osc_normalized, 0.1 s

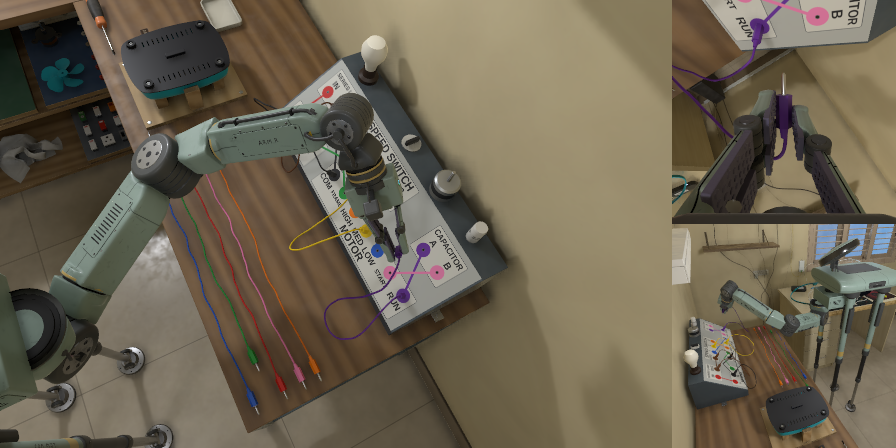R 825 -132 255, 14 -67 -73, 86 -28 43, 13. Base. Camera 531 -303 1008, 26 31 -91, 88 -46 10

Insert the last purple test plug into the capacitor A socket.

[0.067, -0.016, -0.106, -0.047, -0.035, -0.021, 0.94, 0.000, 0.000, 0.000]
